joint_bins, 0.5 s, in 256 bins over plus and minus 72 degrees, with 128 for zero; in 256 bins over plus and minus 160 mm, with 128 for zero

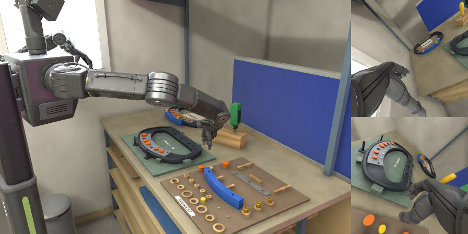R joints 90 58 -121 65 -34 48 99, 554 -381 107, -1 0 -100, 51 86 0, 40, tips 13 13 105, 20 66 105, 5 66 105, -8 34 56, -18 32 49. L joints -67 78 94 128 86 -81 27, 383 400 368, 1 0 -100, -100 0 -1, 81, tips 13 10 103, 18 -89 104, 3 -90 105, -11 -90 102, -24 -88 86. Torso joints 770. Base. Camera -247 -1087 609, 62 71 -33, 74 -67 -2

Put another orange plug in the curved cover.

123 123 127 110 134 116 146 125 128 128 128 128 128 128 128 128 128 128 128 128 128 128 128 128 128 128 128 128 128 128 255 128 128 128 128 128 128 128 128 128 128 128 128 128 128 128 128 128 128 128
